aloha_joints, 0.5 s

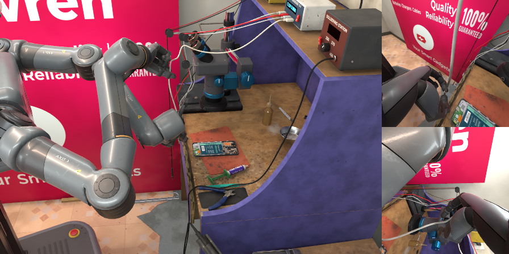R joints 48 63 -26 138 52 -64 -10, 549 -83 402, 76 -7 -64, 23 96 17, 11, tips 17 27 124, 25 66 125, 6 44 74, -13 40 67. L joints 101 -7 -94 57 86 -107 -138, 558 -131 166, 66 14 -74, 50 -81 29, 0, tips 16 -36 107, 25 -56 109, 6 -45 63, -14 -43 56. Torso joints 497. Base. Camera 184 -990 887, 35 73 -58, 90 -43 0
[1.756, -0.131, -1.633, 0.997, 1.503, -1.862, -2.414, 0.00, 0.016, -0.036, 0.107, 0.025, -0.056, 0.109, 0.006, -0.045, 0.063, -0.014, -0.043, 0.056, 0.836, 1.108, -0.452, 2.409, 0.903, -1.119, -0.176, 0.11, 0.017, 0.027, 0.124, 0.025, 0.066, 0.125, 0.006, 0.044, 0.074, -0.013, 0.040, 0.067, 0.497, 0.000, 0.000, 0.000]

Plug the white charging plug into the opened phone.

[1.756, -0.131, -1.633, 0.997, 1.503, -1.862, -2.414, 0.00, 0.021, -0.050, 0.100, 0.024, -0.040, 0.097, 0.006, -0.045, 0.063, -0.013, -0.043, 0.056, 0.836, 1.108, -0.451, 2.410, 0.903, -1.119, -0.176, 0.00, 0.017, 0.035, 0.124, 0.025, 0.057, 0.125, 0.006, 0.044, 0.075, -0.013, 0.041, 0.067, 0.496, 0.000, 0.000, 0.000]
